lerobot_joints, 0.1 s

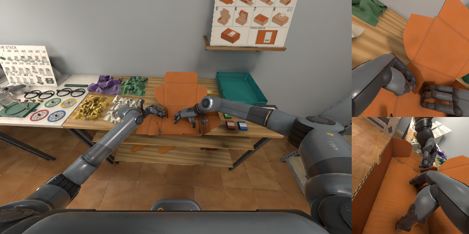R joints 56 51 -75 78 -72 38 129, 560 -55 817, 2 2 -100, 33 94 3, 96, tips 17 -11 122, 29 106 123, 6 108 124, -18 107 121. L joints 16 35 -29 102 52 -44 74, 608 78 858, 2 -89 -46, -92 -20 35, 0, tips 16 -41 123, 24 -52 125, 6 -50 124, -13 -52 121. Torso joints 648. Base. Head 0 50. Camera 124 1 1398, 64 0 -77, 0 -100 0
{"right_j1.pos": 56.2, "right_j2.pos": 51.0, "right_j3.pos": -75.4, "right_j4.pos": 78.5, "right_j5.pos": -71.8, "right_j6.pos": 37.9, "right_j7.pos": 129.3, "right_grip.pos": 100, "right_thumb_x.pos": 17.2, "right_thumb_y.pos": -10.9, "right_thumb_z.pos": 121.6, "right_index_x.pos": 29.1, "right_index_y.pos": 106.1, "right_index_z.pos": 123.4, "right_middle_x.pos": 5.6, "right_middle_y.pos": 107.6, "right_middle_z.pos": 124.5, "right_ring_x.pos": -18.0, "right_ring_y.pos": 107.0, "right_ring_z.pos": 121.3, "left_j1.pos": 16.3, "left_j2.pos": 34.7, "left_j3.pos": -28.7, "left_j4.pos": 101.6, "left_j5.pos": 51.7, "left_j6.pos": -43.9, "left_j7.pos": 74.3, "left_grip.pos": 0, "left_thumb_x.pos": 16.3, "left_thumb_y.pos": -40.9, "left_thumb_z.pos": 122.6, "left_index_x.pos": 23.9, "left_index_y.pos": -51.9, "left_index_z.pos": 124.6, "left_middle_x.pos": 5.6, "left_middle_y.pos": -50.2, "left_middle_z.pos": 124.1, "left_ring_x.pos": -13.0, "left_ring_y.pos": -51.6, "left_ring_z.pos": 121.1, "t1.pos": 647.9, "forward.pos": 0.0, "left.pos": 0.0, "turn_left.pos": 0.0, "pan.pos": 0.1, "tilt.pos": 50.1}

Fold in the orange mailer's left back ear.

{"right_j1.pos": 56.3, "right_j2.pos": 50.1, "right_j3.pos": -76.4, "right_j4.pos": 76.9, "right_j5.pos": -72.3, "right_j6.pos": 38.7, "right_j7.pos": 129.7, "right_grip.pos": 90, "right_thumb_x.pos": 18.0, "right_thumb_y.pos": -7.3, "right_thumb_z.pos": 122.4, "right_index_x.pos": 28.7, "right_index_y.pos": 106.3, "right_index_z.pos": 123.5, "right_middle_x.pos": 5.6, "right_middle_y.pos": 90.6, "right_middle_z.pos": 126.5, "right_ring_x.pos": -17.9, "right_ring_y.pos": 106.5, "right_ring_z.pos": 121.3, "left_j1.pos": 16.9, "left_j2.pos": 34.3, "left_j3.pos": -29.0, "left_j4.pos": 100.6, "left_j5.pos": 51.9, "left_j6.pos": -43.8, "left_j7.pos": 74.0, "left_grip.pos": 0, "left_thumb_x.pos": 16.9, "left_thumb_y.pos": -43.9, "left_thumb_z.pos": 122.5, "left_index_x.pos": 23.9, "left_index_y.pos": -48.8, "left_index_z.pos": 124.0, "left_middle_x.pos": 5.6, "left_middle_y.pos": -49.6, "left_middle_z.pos": 123.6, "left_ring_x.pos": -13.1, "left_ring_y.pos": -51.5, "left_ring_z.pos": 121.2, "t1.pos": 647.2, "forward.pos": 0.1, "left.pos": 0.0, "turn_left.pos": 0.0, "pan.pos": 0.1, "tilt.pos": 50.1}
